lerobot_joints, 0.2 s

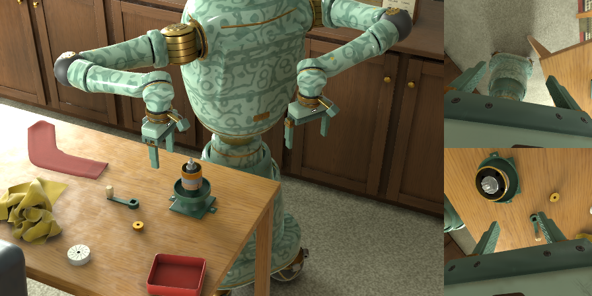R joints 112 100 -94 135 132 -117 40, 316 -411 173, 2 0 -100, 57 -82 1, 70. L joints 114 12 -105 110 125 -89 121, 397 1 139, -1 1 -100, 0 -100 -1, 110. Torso joints 261. Camera 1687 -980 1268, -71 39 -59, 49 87 -1
{"right_j1.pos": 111.5, "right_j2.pos": 100.2, "right_j3.pos": -94.3, "right_j4.pos": 135.4, "right_j5.pos": 131.5, "right_j6.pos": -116.5, "right_j7.pos": 39.7, "right_grip.pos": 63, "left_j1.pos": 113.6, "left_j2.pos": 12.2, "left_j3.pos": -105.0, "left_j4.pos": 109.7, "left_j5.pos": 124.6, "left_j6.pos": -89.0, "left_j7.pos": 120.9, "left_grip.pos": 100, "t1.pos": 261.0}

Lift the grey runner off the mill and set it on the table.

{"right_j1.pos": 111.7, "right_j2.pos": 90.0, "right_j3.pos": -91.1, "right_j4.pos": 135.5, "right_j5.pos": 136.8, "right_j6.pos": -118.5, "right_j7.pos": 51.2, "right_grip.pos": 63, "left_j1.pos": 113.7, "left_j2.pos": 12.2, "left_j3.pos": -104.9, "left_j4.pos": 109.8, "left_j5.pos": 124.6, "left_j6.pos": -89.0, "left_j7.pos": 120.9, "left_grip.pos": 100, "t1.pos": 260.9}
